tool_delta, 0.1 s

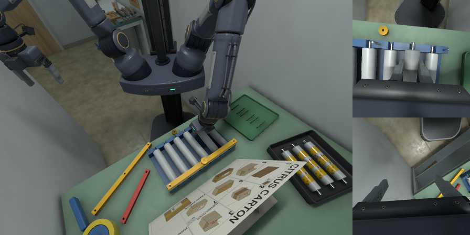R -522 325 473, 0 100 0, 100 0 -1, 110. L 46 595 405, -19 94 29, 84 0 54, 31. Base. Camera 1454, -7 78 63, 100 9 0

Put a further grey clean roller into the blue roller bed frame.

R500500500 L496500499500499500469 B500500500
